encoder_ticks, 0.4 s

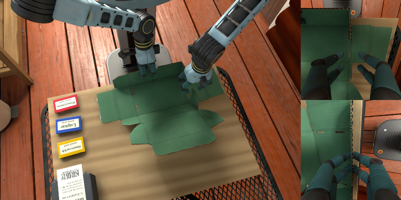R joints 122 14 -124 132 -100 58 116, 340 -37 789, 30 0 -96, -96 -1 -30, 0, tips 19 -4 130, 19 8 130, -19 8 130, -19 -4 130. L joints 123 26 -131 105 -61 62 151, 439 107 823, -5 -1 -100, -1 100 -1, 32, tips 19 25 131, 19 -24 131, -19 -24 131, -19 24 131. Torso joints 566. Base. Camera 773 -134 1560, -39 10 -92, 24 97 0
3438,2202,638,3548,914,2707,3369,0,19,-4,130,19,8,130,-19,8,130,-19,-4,130,3452,2342,558,3242,1353,2754,3763,32,19,25,131,19,-24,131,-19,-24,131,-19,24,131,566,0,0,2048

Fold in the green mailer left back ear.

3435,2203,635,3547,913,2705,3367,0,19,21,114,19,-29,101,-19,-29,101,-19,30,102,3416,2324,538,3235,1325,2718,3774,34,19,26,131,19,-24,131,-19,-25,131,-19,25,132,566,0,0,2048
